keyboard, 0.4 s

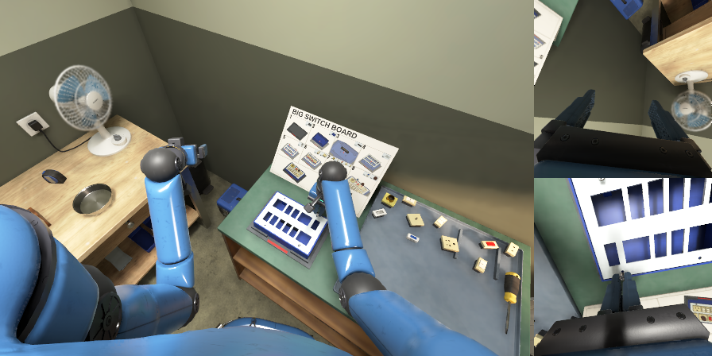R 190 770 423, 0 100 1, -83 0 56, 8. L -243 535 502, -7 62 78, -100 0 -9, 94. Base. Camera 854, 0 80 60, 100 0 0

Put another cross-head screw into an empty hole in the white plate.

R> f4 s1 x8
